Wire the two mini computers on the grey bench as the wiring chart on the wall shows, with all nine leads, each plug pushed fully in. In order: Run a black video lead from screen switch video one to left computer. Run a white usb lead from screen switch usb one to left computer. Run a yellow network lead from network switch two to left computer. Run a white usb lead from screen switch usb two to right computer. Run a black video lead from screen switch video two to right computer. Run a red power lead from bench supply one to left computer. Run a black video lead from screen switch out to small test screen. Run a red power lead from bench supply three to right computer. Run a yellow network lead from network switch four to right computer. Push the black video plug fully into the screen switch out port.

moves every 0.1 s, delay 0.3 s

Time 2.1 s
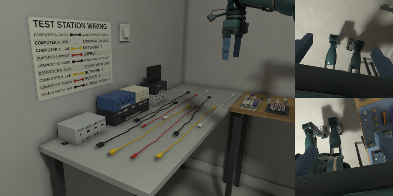C516 R683511511499600500561500579110e751485499 L582525462500600501561499579110e606490393

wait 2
R502500502500501500500
R506500505500503501500
R510501508501506502500
R513502511501508502500e513506499
R516503514500509502500e514507498
R519504516500511503500e518510499
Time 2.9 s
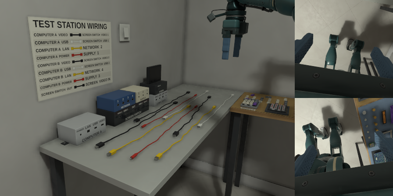C516 R684511512499600500562501578110e752486499 L582525462500600501561499579110e606490393

R522506518500513503500e520513500
R525508520500514503500e522516501
R527511521499515504500e524519501
R528515521498516504500e524521501
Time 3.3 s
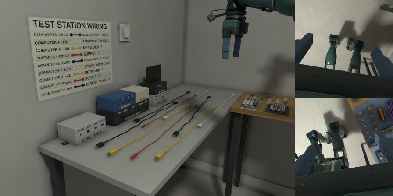C516 R691512518495600501573503568110e759490499 L582525462500600501561499579110e606490393

R528519521498516504500e523525503
R526522520497516503500e522528505
R524527519496516503500e520530506
R521531518495515503500e518532507
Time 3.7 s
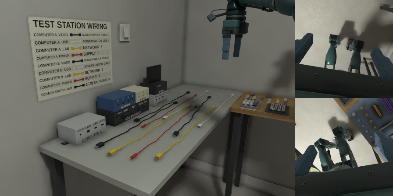C516 R704519528488599501588510547110e769498499 L582525462500600501561499579110e606490393

R517533516495514503500e515534509
R511535514495512502500e510535512
R504537512495511501500e505535514
R497538510495509500500e501535516
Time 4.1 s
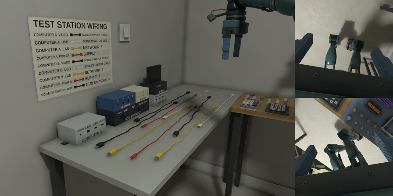C516 R713529536483598498595517527110e778512502 L582525462500600501561499579110e606490393

R491536508496508499500e496532518
R485534506497506498500e491530520
R480532504498504498500e487528521
R476528502499503497500e485526521
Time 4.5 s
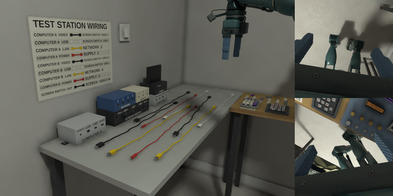C516 R715548542479598493598521507110e781528508 L582525462500600501561499579110e606490393

R472523500501503497500e481520522
R470519499503502496500e478514522
R470515498505500496500e477508520
R470512497507500496500e475505518
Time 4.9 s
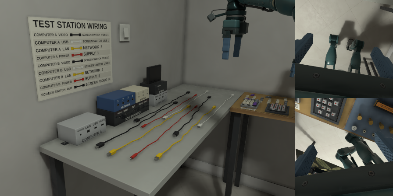C516 R705562543483598491598517500110e776540517 L582525462500600501561499579110e606490393

R471507497508500496500e474502516
R472504497509500496500e475495515 Le499498499
R474501498511501496500e477490512 Le499501500
R476497498513501496500e475488511
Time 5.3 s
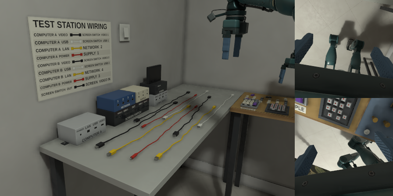C516 R692568542489599500599511500110e766545526 L582525462500600501561499579110e606490393

R480495499513500497500e479487508
R483495500512501498500e481486506
R485493500512501498500e484483504
R487492500512501498500e486481502
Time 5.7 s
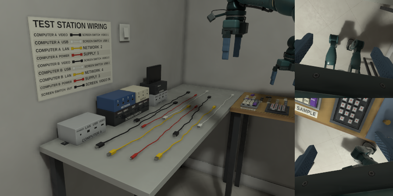C516 R681568541496598517600504500110e754542532 L582525462500600501561499579110e606490393

R490492501511501499500e488485501
R492492502510501499500e490487501
R494493502509502499500e491487500
R495493501507502499500e494487499
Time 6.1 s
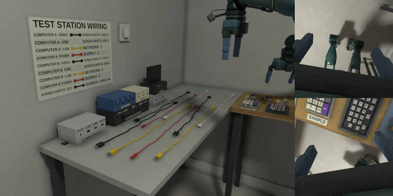C516 R675564542499594535600501499110e747534534 L582525462500600501561499579110e606490393

R497494501506501500500e496489498
R498495501505500500500
R499497501503500500500
hold
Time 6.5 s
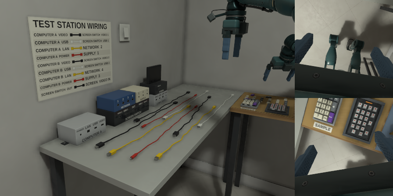C516 R672561542502589546600500496110e743528534 L582525462500600501561499579110e606490393

R499500500
hold
R500500500
hold
B502500500
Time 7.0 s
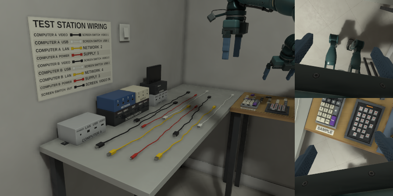C516 R672560543502587550600500496110e742527534 L582525462500600501561499579110e606490393

B509502501
B519504503
B530506505
B540508506
B548509507
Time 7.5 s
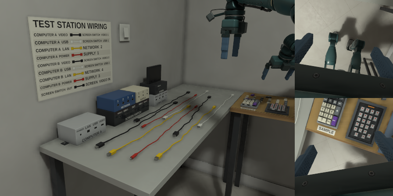C516 R669560544501587550600500497110e741527534 L580525463500600501561499579110e605490394

B554510508
B559512509
B562513509
B564513509
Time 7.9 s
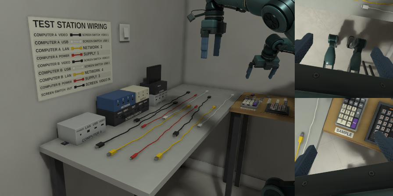C516 R649560552500587550600500499110e723527542 L562525469500600501559499581110e590490400

B564512510
B561512510
B557511508
B551510507
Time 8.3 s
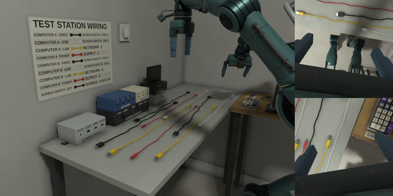C516 R619560562499587550600500501110e694527555 L534525478500600501557499582110e565490409

B544509507
B535507506
B526505504
B516503502
